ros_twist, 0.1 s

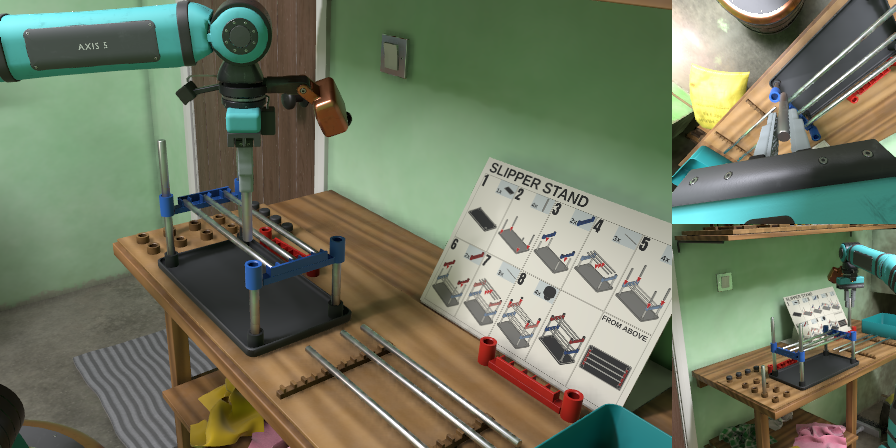R 543 -80 299, 0 1 -100, 15 99 1, 15. Base. Camera 428 -1048 671, 23 88 -41, 97 -25 2

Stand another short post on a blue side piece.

twist: {linear: {x: 0.011, y: -0.028, z: -0.051}, angular: {x: 0.04, y: 0.06, z: -0.01}}
gripper: {position: 0.000}
cmd_vel: {linear: {x: 0.000, y: 0.000}, angular: {z: 0.00}}
